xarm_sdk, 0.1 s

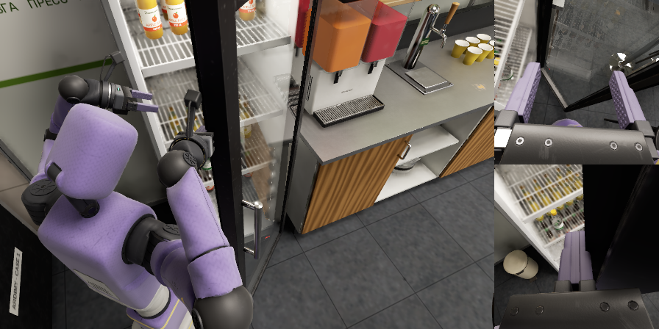R 245 -145 700, 89 24 -39, 28 -96 5, 0. L 346 79 640, 60 -65 -47, -66 -73 17, 68. Camera -157 -414 1148, 60 25 -76, 38 -93 -1
right.set_servo_cartesian([244.7, -144.5, 700.5, 173.1, -67.1, 22.7])
right.set_gripper_position(0)
left.set_servo_cartesian([346.1, 79.3, 640.4, 160.1, -60.4, -24.5])
left.set_gripper_position(850)

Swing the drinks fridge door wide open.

right.set_servo_cartesian([241.9, -171.4, 700.1, 174.8, -66.9, 17.1])
right.set_gripper_position(5)
left.set_servo_cartesian([385.9, 47.9, 633.8, 171.3, -66.3, -37.9])
